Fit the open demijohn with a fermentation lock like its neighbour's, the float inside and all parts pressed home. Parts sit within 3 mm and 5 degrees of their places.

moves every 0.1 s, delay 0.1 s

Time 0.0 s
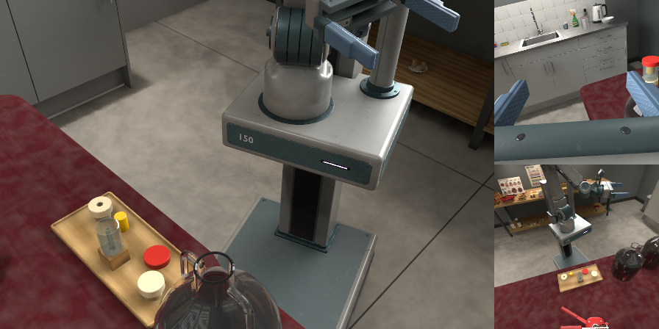C542 R545565377555507417416511446110e526522505

hold
R491504496502503500500
R478510490505507501500
R463517484509512501500
R453522482511515501500
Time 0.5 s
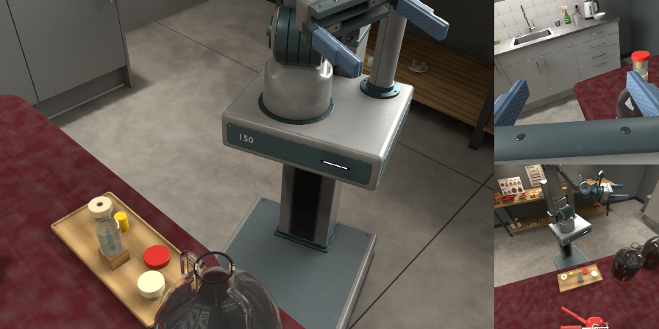C542 R537569373547514413412514455110e526521502

R446526484513516501500
R444527487513517501500
R443527491513517500500
R444528496513517500500
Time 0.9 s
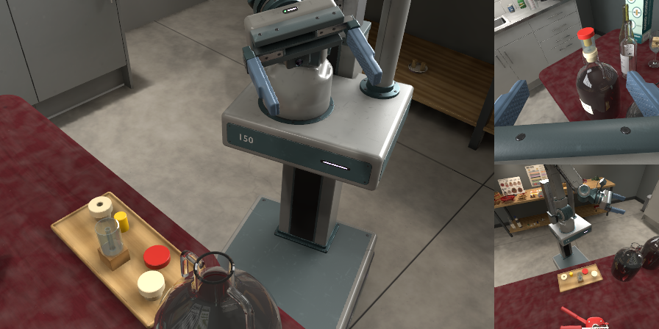C542 R512581367523532408403519482110e526520495

R444529500513517500500
R444529504513517499500
R445529508513517499500
R446529511512517499500
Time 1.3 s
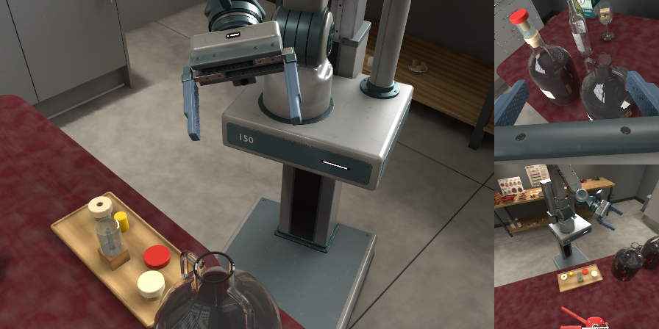C542 R492592368505547412402521506110e524519488

R447529514512517498500
R448530518512517497500
R450530522512517497500
R451531525513517497500
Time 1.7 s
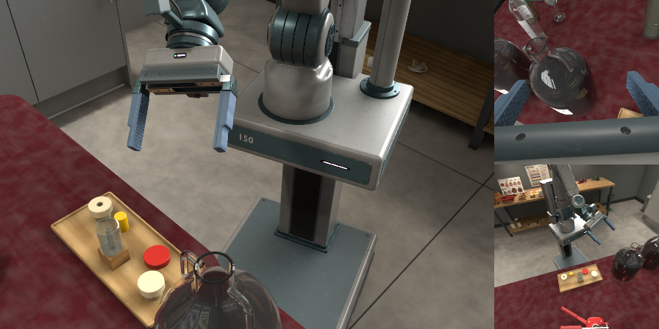C542 R468606376484563424409520535110e521519481

R453530527513516497500
R455530530512517497500
R458531534512517496500
R460531537512517495500
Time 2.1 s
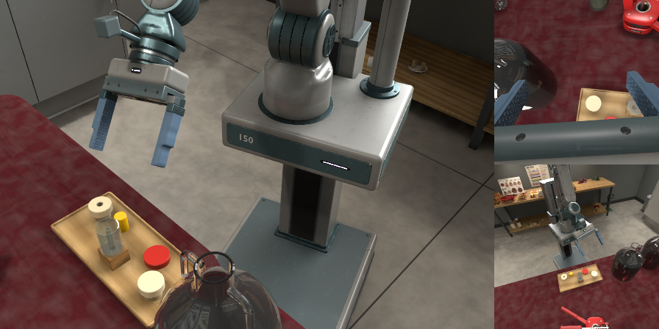C542 R449618388472576441421516559110e517519474

R462531539512517495500
R465531541511517495500
R468531543511517494500
R470531545512517493500
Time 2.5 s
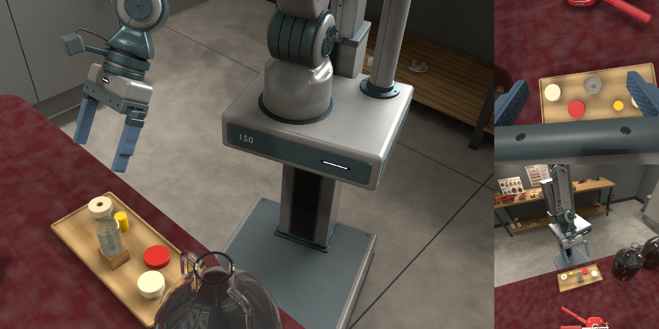C542 R436629403467585459435511576110e511521466

R473531547512517493500
R476530548511517493500e486510469
R481527544510515494500
R487520534508512495500
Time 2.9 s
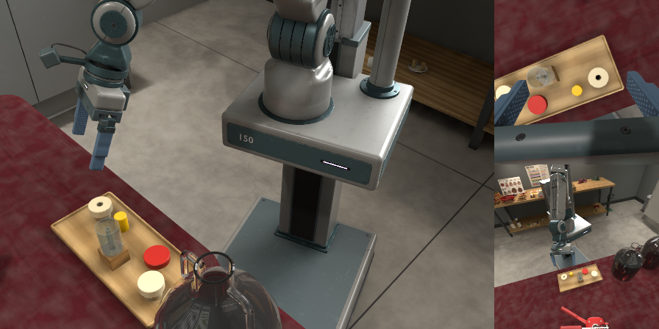C542 R425642423468593483457502590110e505525454

R493512522505508497500
R497505510
hold
hold
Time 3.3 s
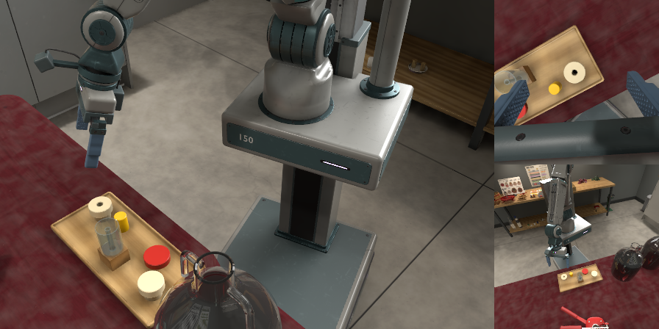C542 R424644427469594487462500592110e503526451

R500512499
R500525498500500500463
R499537497
R499541497500500501460
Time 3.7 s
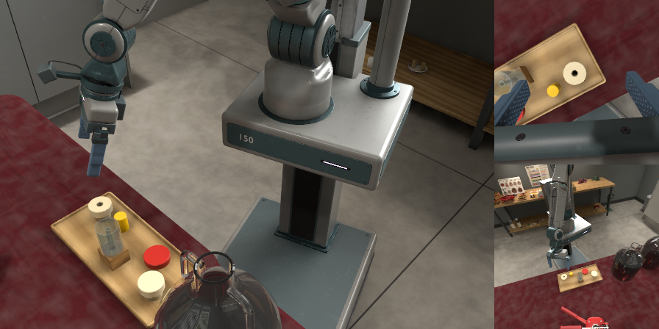C542 R424655426469594487462500592068e497529448

R500544497501500501487
R500543497
R500536497
R499526498
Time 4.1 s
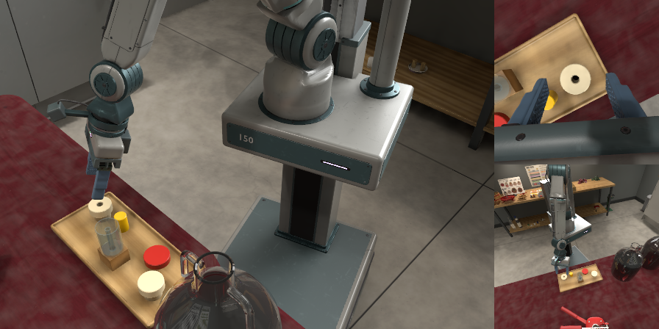C542 R424671425469594488462499592064e481536447

R500513499
hold
hold
R500500500
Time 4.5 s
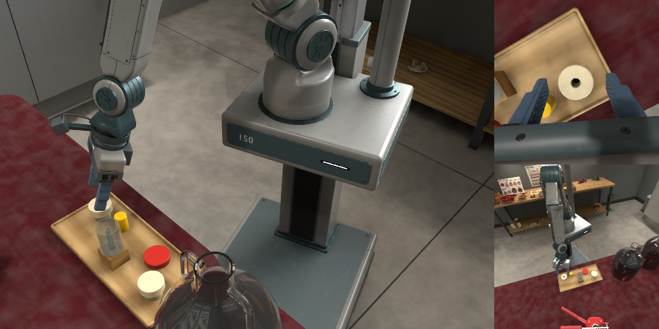C542 R424674425469594487462500592064e476538450

R500502500
R501513499
R502522499
R501520499
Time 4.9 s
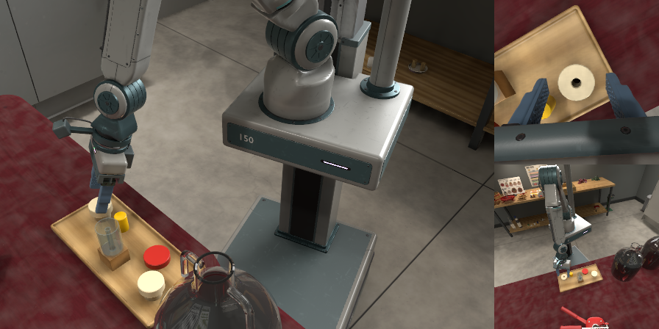C542 R425680425469594487462500593064e471541451

R500510500
R500503500
hold
hold
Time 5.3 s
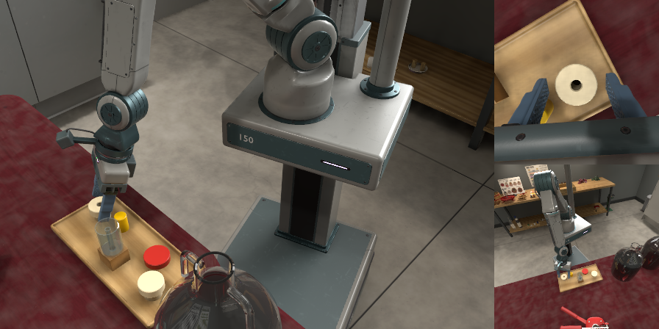C542 R424682425469594487462500592064e467543453

R501500500500500500474
hold
R500500500
hold
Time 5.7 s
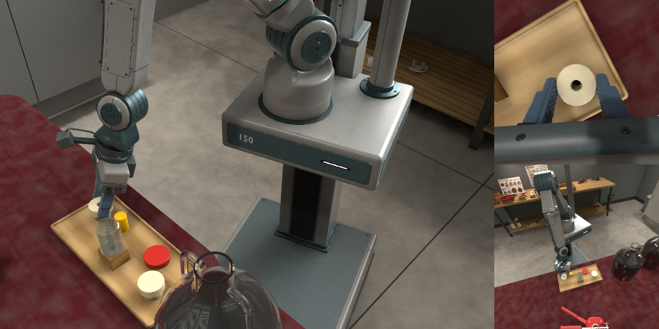C542 R425682425469594487462500593042e467543453

hold
hold
R500488500500500500495
R500474500500499500500
R502458499500495500500
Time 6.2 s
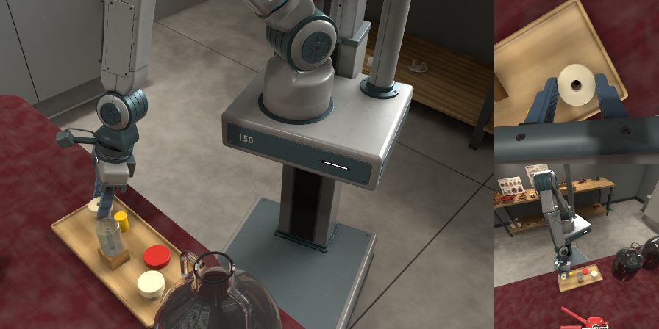C542 R424677425469594487461500592041e473540451

R503449498500491500500e554472491
R503444497500488500500e554473500
R504444498500488500500
R506444496500488499500
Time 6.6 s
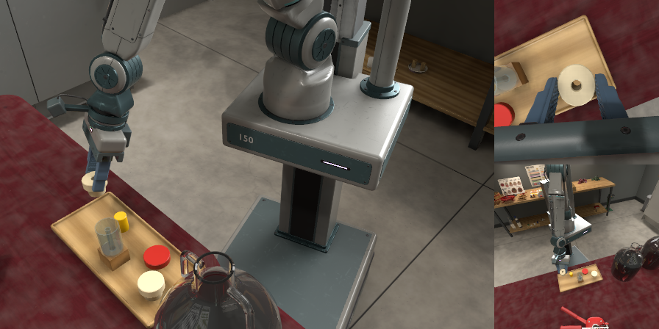C542 R425658424471594483450500586040e494529451

R507444496500488499500
R509444495500488500500
R510445494500488500500
R513446492500488500500
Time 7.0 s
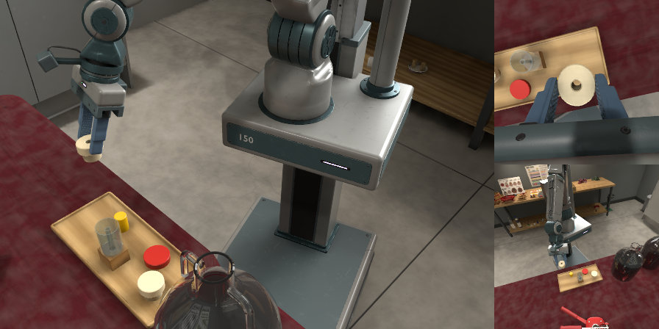C542 R429632422475594478434500575040e508522463

R514446490500488500500
R517447488500488500500
R519449486500488500500
R522451484500487500500
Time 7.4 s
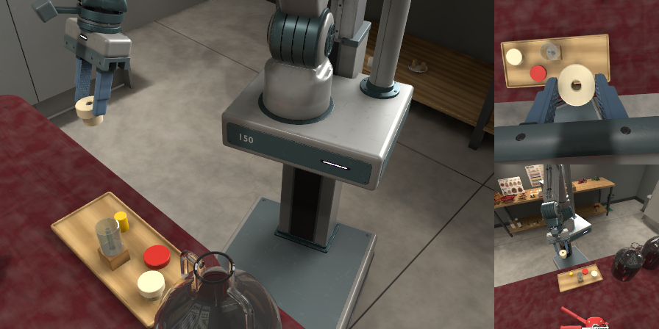C542 R435612418478594475424499565040e516519478

R525452481500487499500
R529456477500488499500
R531460473500488500500
R534466469500488500500
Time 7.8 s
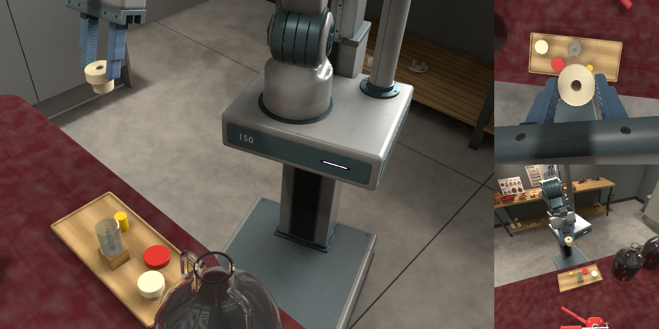C542 R446593410483594472414500551040e520519487

R536472466499488500500
R537480462499487500500
R536487459500487500500
R534496455500488499500
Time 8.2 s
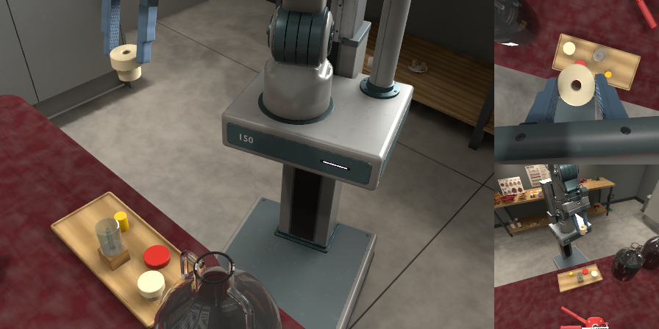C542 R463582394489594469405499532040e520519485

R532503452500488499500
R529511451500488500500
R525516451499488500500
R520522451499488500500
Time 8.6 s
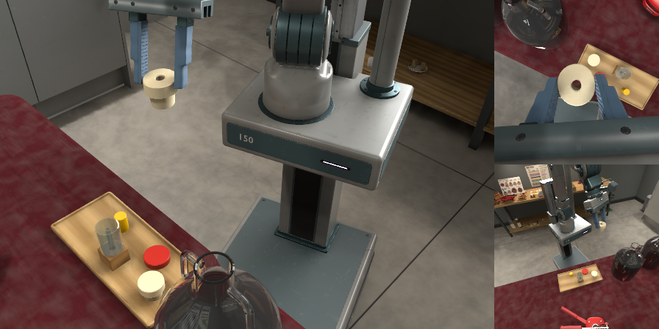C542 R474585377494594468402500518040e519519472

R515526452499488500500
R511529453500488500500
R507529455500488500500
R504526463499490500500
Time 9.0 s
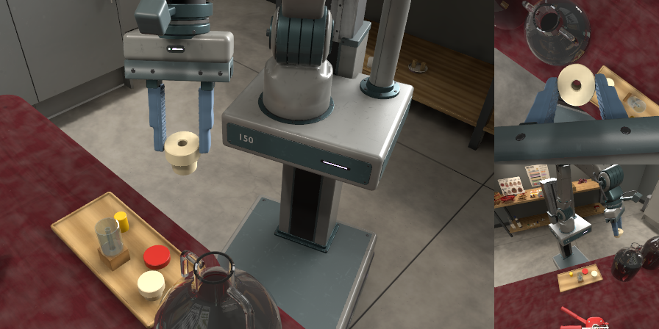C542 R481597355501595467400500499040e517523454

R501520473499493500500
R499510487
hold
hold
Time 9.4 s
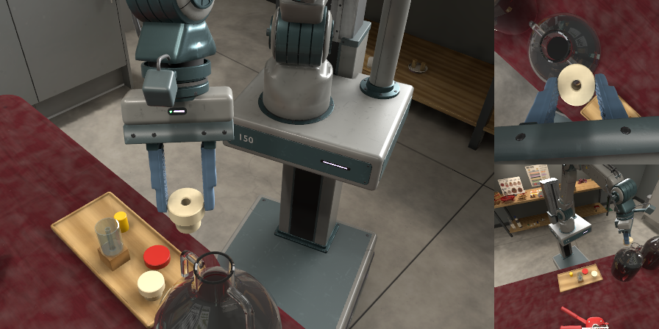C542 R482603348503594467400500492040e516526446

hold
R508498488
R516497476500499500500
R519501472
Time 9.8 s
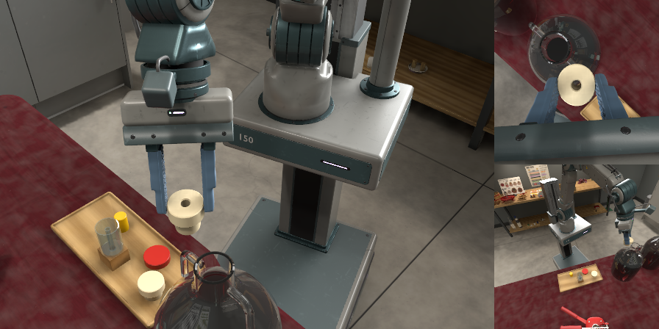C542 R485602344503594467400500492040e516527443

R515506477
R509509486
R505511493
R502514498
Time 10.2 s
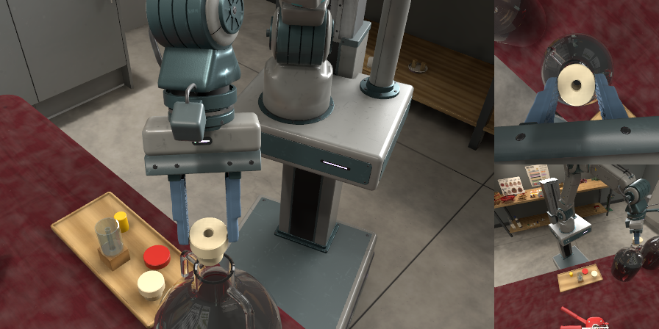C542 R489605337503594467400500492041e517530438

R500517500
R500518500
R500515499
R500509500
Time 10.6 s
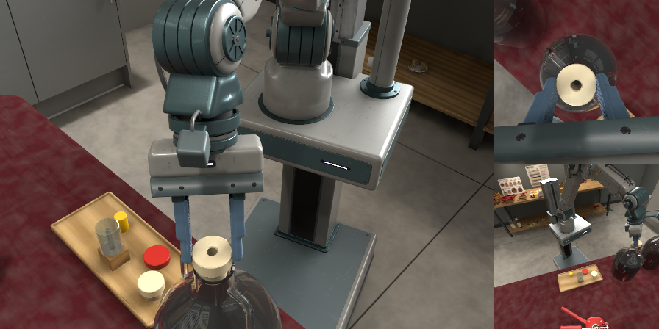C542 R490613337503594467400500492043e517531436

hold
R499503500500500500490
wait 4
R500501500
R500501500501500500516
R500500500
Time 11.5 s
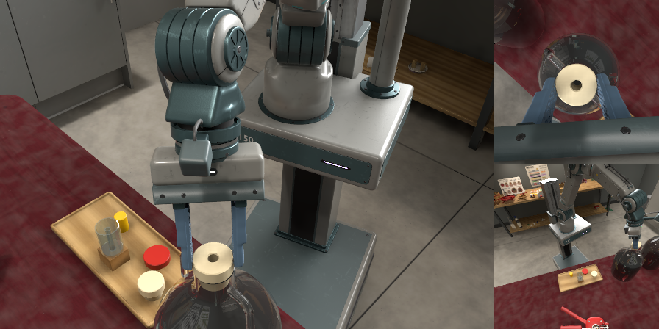C542 R490613337503594466400500492044e517531436

hold
hold
R500498500
R500491498
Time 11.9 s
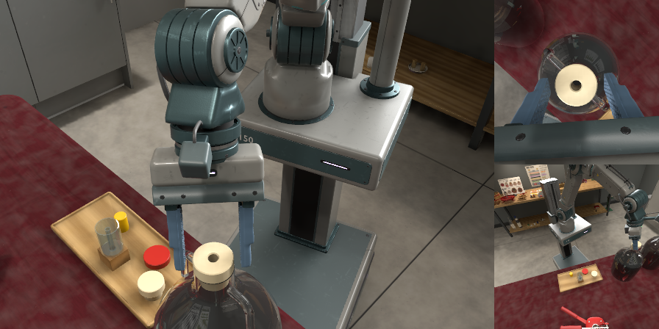C542 R490613337503594467400500492060e517531436

R500485496500500500496
R500487495
R500494495
R500499496
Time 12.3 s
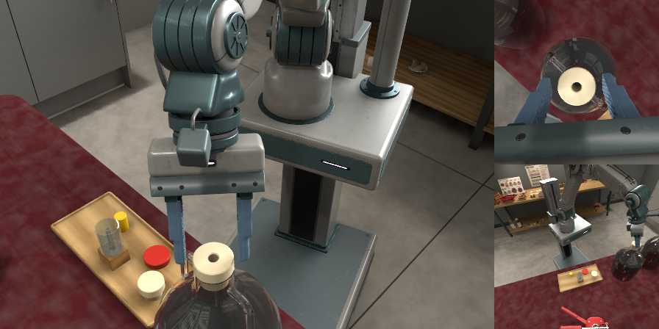C542 R490608335503594467400500492056e517531436

hold
hold
R500500500500500500460
R500500500500500500460
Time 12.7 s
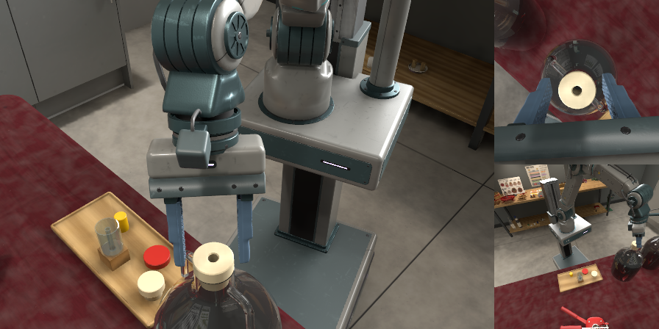C542 R490608334503594467400500492041e517531435

R500500500500500500460
hold
hold
R500504500
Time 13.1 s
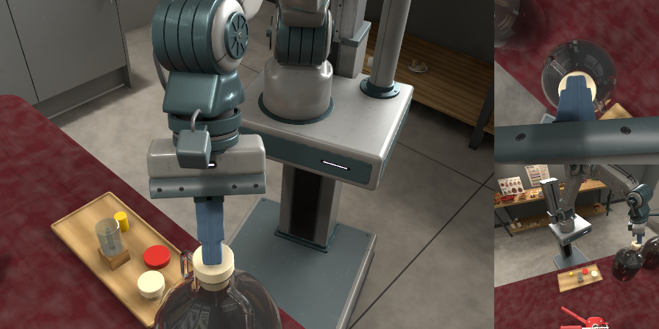C542 R490608334503594467400500492000e517531435

R500509500
R500513499
R500515499
R500519498
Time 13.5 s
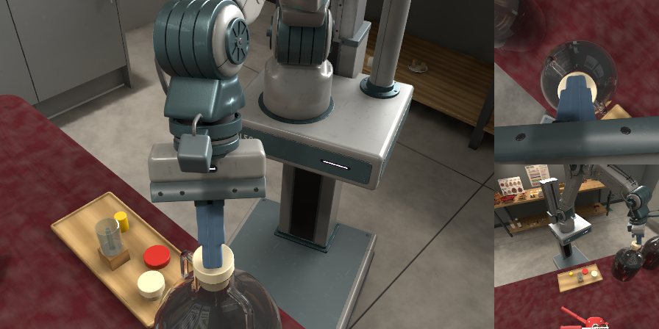C542 R490610334503594466400500492000e517531435

R500521498
hold
hold
R500505499
R498490502502501500500
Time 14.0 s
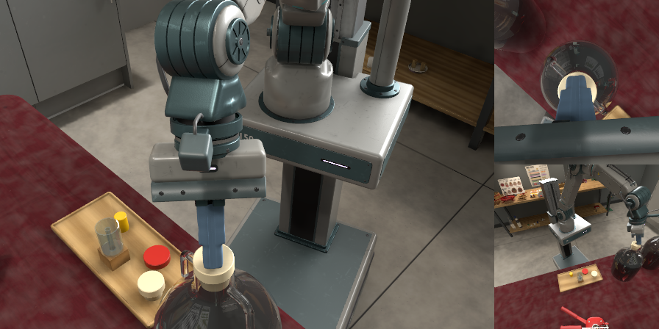C542 R490610334503594467400500492000e517531435

R490478513501504500500
R480472526500506500500
R472487535500508500500
R468506538500509500517
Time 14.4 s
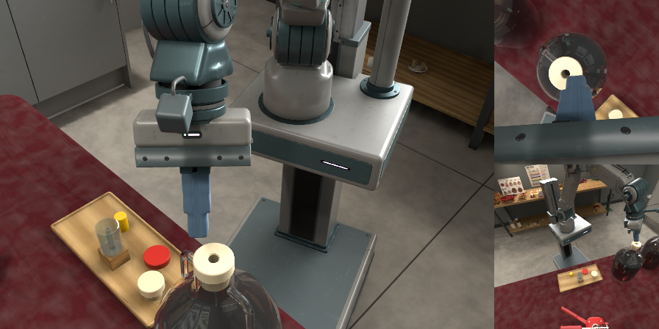C542 R481603344500594467400500501000e517528442

R467519539500509500500
R467524539500508500530
R468528538500508500500
R470530537500509500516
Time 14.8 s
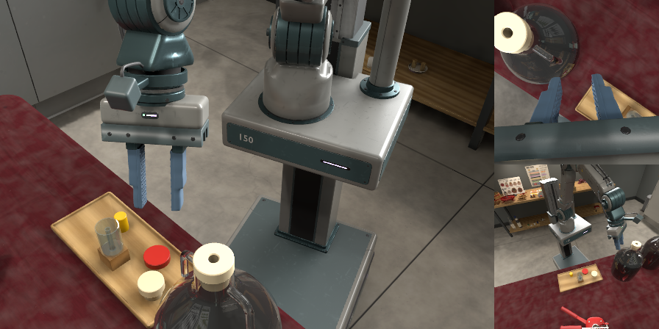C542 R469611358496594467401500511033e514525449

R471532536500509500500
R471533534500508500511
R472535533500508500500
R473536533500509500500
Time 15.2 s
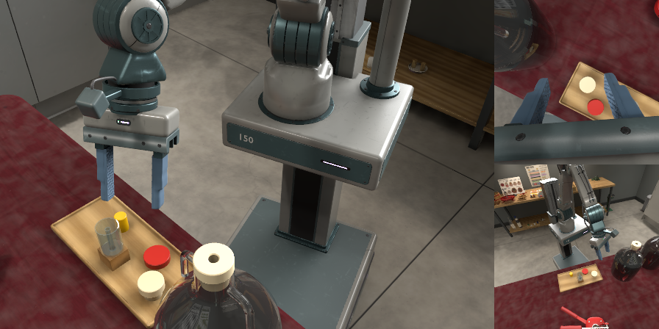C542 R456627374492594467403500524060e511525451

R474538532500509500500
R474539531500508501500
R475540530501508501500
R476541529501509500500
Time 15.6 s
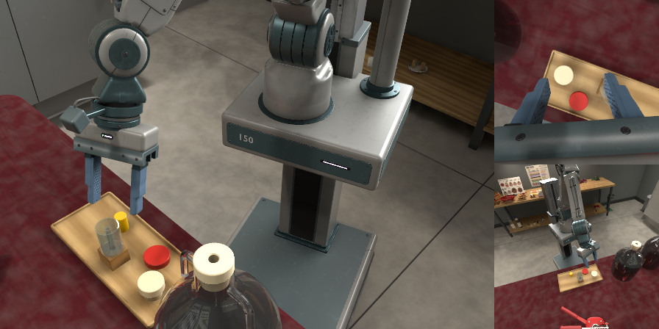C542 R445643386488594469407500536060e504527448

R477542528500509500500
R478542526500508500500
R482535521500507501500
R488526514500505501500
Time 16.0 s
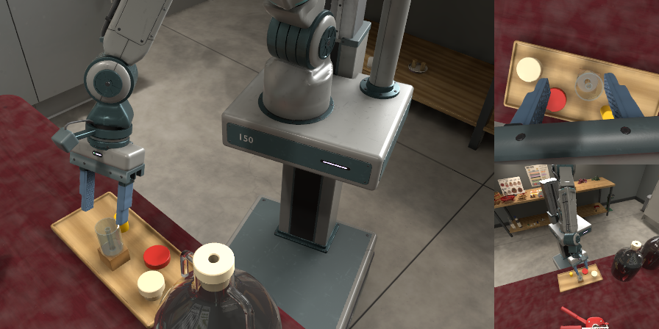C542 R436659396484594470411500546060e492532444

R494514507
R498505503
hold
hold
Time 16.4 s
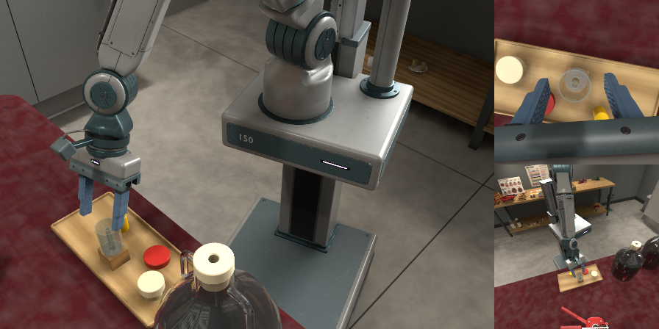C542 R435661397484594470412500547060e489534444

hold
R501514499
R501528498
R500532499
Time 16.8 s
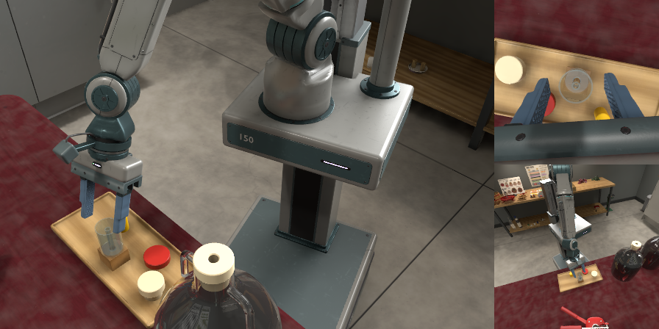C542 R436666396484594470412500547060e484536443

R500524499
R501514500500500500500
R501508500
R500504500
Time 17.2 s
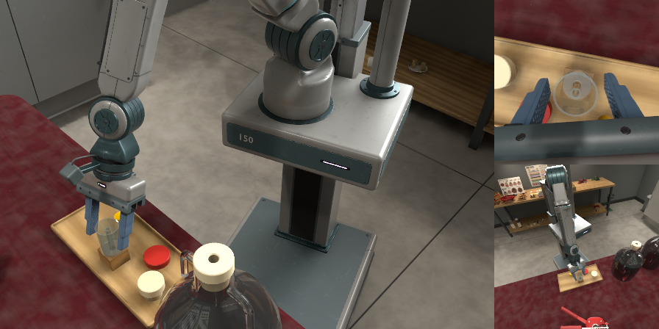C542 R436674396484594470412500547060e477540444

hold
hold
R500499500500500500476
hold
